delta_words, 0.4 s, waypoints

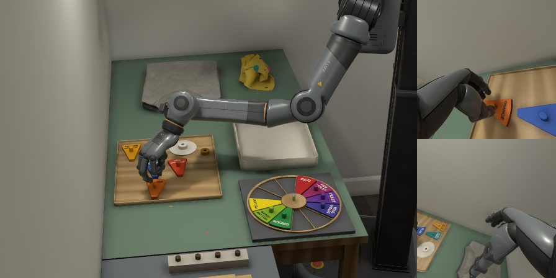R -93 701 2014, 0 100 0, -98 0 18, 96, tips 17 -13 122, 29 106 123, 6 107 125, -18 107 121. L -196 1128 1652, -5 100 -5, 72 7 69, 25, tips 17 -26 124, 25 -68 124, 6 -67 125, -13 -40 66. Base. Camera 1189, -2 52 85, 100 3 0

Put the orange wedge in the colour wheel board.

R right 0 L right 3 down 23 away 1 close 4t500497500i500502500m500503500r500500500 B500500500
